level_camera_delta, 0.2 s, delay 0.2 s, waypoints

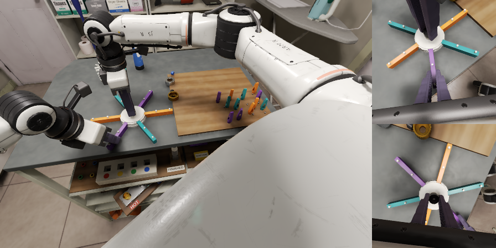R -193 410 408, 0 100 0, 31 0 -95, 25. L -232 437 300, 14 90 41, 94 0 -33, 11. Base. Head -42 50. Camera 456, 0 77 64, 100 0 0

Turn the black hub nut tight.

R499500501500601500475 L500500500500500500489 B500500500 E501500
